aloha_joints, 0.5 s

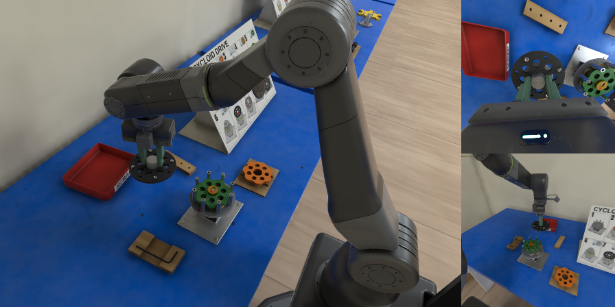R joints -6 39 75 0 66 74, 606 -10 140, 0 0 -100, -93 -36 0, 29. Torso joints 414. Base. Camera 220 444 736, 27 -67 -69, -89 -45 9
[-0.101, 0.686, 1.313, 0.001, 1.145, 1.299, 0.27, 0.414, 0.000, 0.000, 0.000]

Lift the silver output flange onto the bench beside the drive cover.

[-0.101, 0.781, 1.372, 0.001, 0.988, 1.299, 0.00, 0.415, 0.000, 0.000, 0.000]
